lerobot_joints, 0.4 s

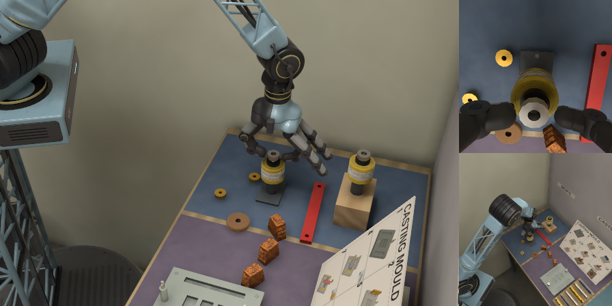R joints 33 39 26 113 -29 35 38, 645 -131 973, -1 0 -100, 90 -44 -1, 37, tips 0 -31 157, 30 125 157, 0 29 160, -30 124 157. Torso joints 608. Camera 404 -1133 1842, 10 76 -64, 99 -14 -1
{"j1.pos": 33.1, "j2.pos": 39.3, "j3.pos": 25.8, "j4.pos": 113.0, "j5.pos": -28.9, "j6.pos": 34.5, "j7.pos": 38.0, "grip.pos": 24, "thumb_x.pos": 0.0, "thumb_y.pos": -31.3, "thumb_z.pos": 157.5, "index_x.pos": 30.3, "index_y.pos": 124.7, "index_z.pos": 156.8, "middle_x.pos": 0.0, "middle_y.pos": 29.0, "middle_z.pos": 160.1, "ring_x.pos": -30.3, "ring_y.pos": 124.2, "ring_z.pos": 157.0, "t1.pos": 608.1}

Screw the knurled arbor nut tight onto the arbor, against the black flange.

{"j1.pos": 42.3, "j2.pos": 43.1, "j3.pos": 38.0, "j4.pos": 113.0, "j5.pos": -41.5, "j6.pos": 38.9, "j7.pos": -0.9, "grip.pos": 24, "thumb_x.pos": 0.0, "thumb_y.pos": -31.5, "thumb_z.pos": 157.3, "index_x.pos": 30.3, "index_y.pos": 124.0, "index_z.pos": 157.6, "middle_x.pos": 0.0, "middle_y.pos": 28.7, "middle_z.pos": 160.0, "ring_x.pos": -30.3, "ring_y.pos": 124.0, "ring_z.pos": 157.1, "t1.pos": 608.3}
